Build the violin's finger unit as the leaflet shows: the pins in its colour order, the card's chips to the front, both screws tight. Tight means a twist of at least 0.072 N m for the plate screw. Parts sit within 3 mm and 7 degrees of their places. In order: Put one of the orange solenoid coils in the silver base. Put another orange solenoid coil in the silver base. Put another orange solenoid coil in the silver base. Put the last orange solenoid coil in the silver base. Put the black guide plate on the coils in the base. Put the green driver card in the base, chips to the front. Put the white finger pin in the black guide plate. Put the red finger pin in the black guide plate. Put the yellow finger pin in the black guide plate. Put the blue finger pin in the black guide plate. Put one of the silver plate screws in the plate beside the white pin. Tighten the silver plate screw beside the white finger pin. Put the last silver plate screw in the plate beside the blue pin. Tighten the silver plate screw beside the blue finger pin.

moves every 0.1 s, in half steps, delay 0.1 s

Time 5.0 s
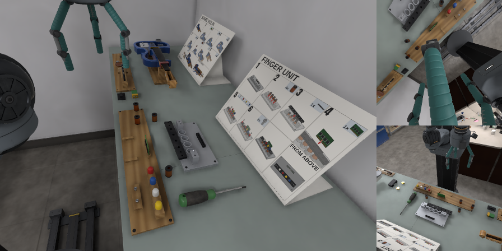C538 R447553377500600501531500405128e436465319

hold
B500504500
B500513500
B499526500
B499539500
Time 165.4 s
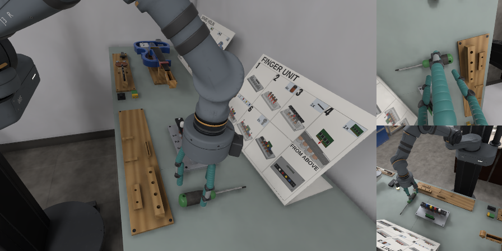C538 R515610328500600500433500426076e469497330

R499516497
R500530500
R500534500
R500532500
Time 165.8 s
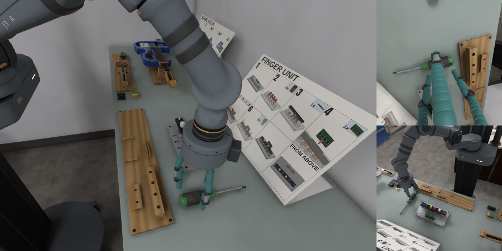C538 R514614327500600500433500426076e470499330

R500526500
R500520500
R500514500
R500510500501498498460
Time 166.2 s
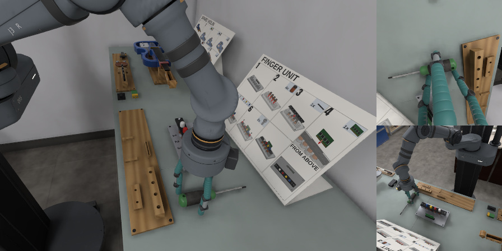C538 R514619327500600500433500426076e472503330

R500504500501498498460
R500500500500500500460
R500500500500500500460
R500500500500500500460
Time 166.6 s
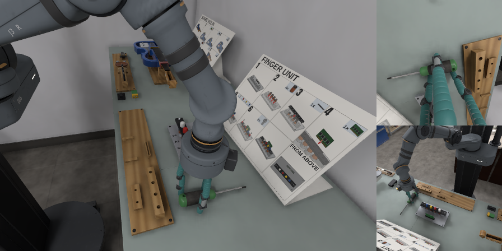C538 R514620327500600500433500426057e473504330

R500500500500500500460
R500500500500500500460
R500500500500500500490
R500500500500500500490
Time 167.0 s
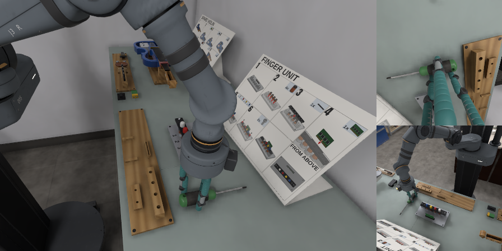C538 R514620327500600500433500426045e473504330

R500500500500500500490
R501498498
R500492500
R499484502500502500500
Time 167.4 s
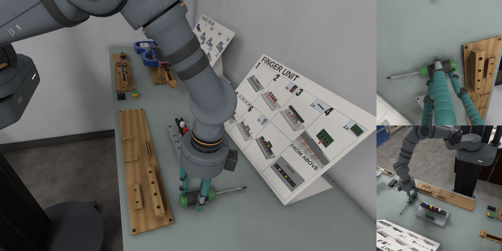C538 R514620327500600500433500426044e473504330

R495474509504508500500
R492462518511516501500
R483452534518530501500
R474446550528546504500
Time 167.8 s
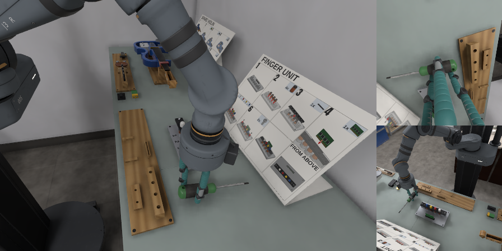C538 R513613330500600505427504432044e470500329

R469440567537560507500
R467436580546570512500
R472432583550576517500
R483428580553576520500
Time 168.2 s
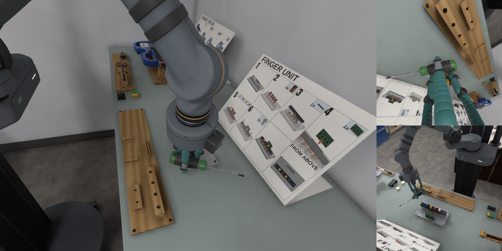C538 R506600345503595532404511476044e462490327

R496426571554576519500
R510426563556574518500
R524430548558572519500
R534436533559568517500e482500467
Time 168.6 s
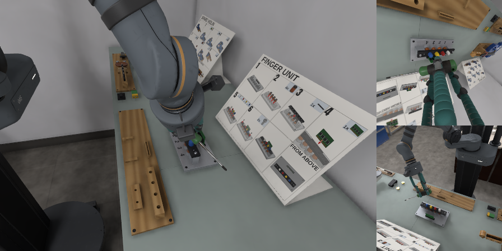C538 R506585360518577562406495533044e454484322

R540440518560566515500e488508464
R542442503563562515500e495514465
R539444488565556516500
R532450479566550517500
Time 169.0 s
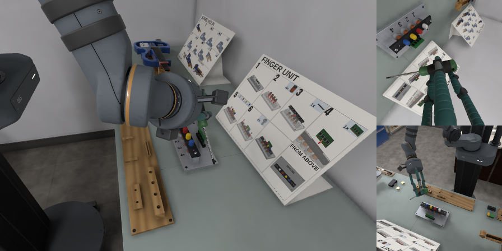C538 R514572363544549576433461563044e452485316

R520460472568542518500
R506470469566532517500
R496484475557522516500
R489500482545512514500
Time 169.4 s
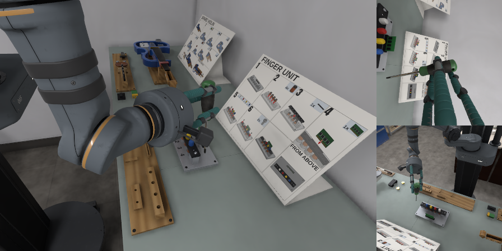C538 R518564357562518576459425551044e455492307

R491510492530504508500
R493516496516500504500
R497514498
R500510500
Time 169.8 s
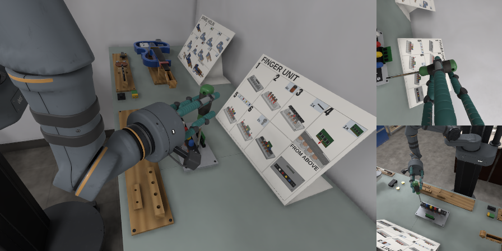C538 R516566356564507577465414536044e459502302

R499506502
hold
hold
hold
hold
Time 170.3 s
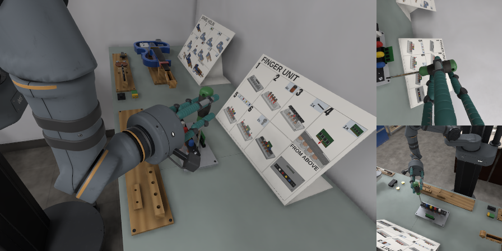C538 R516567356564507577465414537044e460503302

R496504495501500498500
R492506493
R493508492501500498500
R496510495
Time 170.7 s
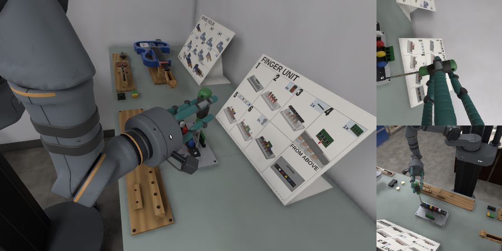C538 R515568355564506577464414536044e460504301

R500508500
R503506504
R502504505
R500504504
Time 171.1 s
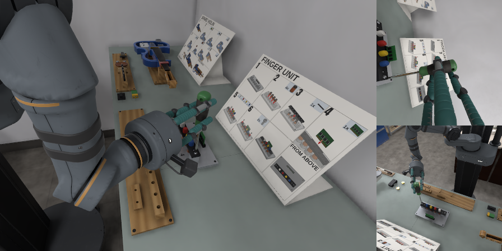C538 R515570355564506577464414536044e460506300

R500504504
R500506504
R501508503
R500508500500502500500
